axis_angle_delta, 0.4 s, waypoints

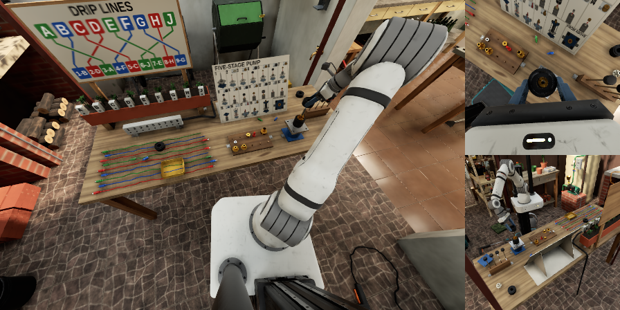R 606 -277 263, 29 35 -89, 76 -65 0, 56. Base. Camera -8 146 788, 52 -3 -85, -5 -100 0

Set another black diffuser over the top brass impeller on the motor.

position: 0.1 -0.1 -4.3; gripper: 5.1
